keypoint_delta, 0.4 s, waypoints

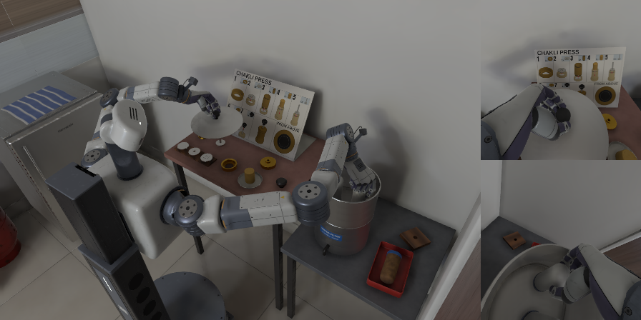R 346 929 882, 0 100 1, 60 1 -80, 27, tips 16 18 124, 16 75 125, 7 45 62, -10 43 56, -22 42 51. L -169 778 1215, 51 84 -19, -35 0 -94, 24, tips 15 -26 125, 22 -66 125, 4 -65 126, -12 -58 121, -28 -62 110. Base. Camera 1210, -6 65 76, 100 8 0

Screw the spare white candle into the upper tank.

R500500501532501492467500503t501517497i502482496m500500500r500500500l500500500 L500499500505500514494500486t506475492i498517495m501508497r500499500 B500500500
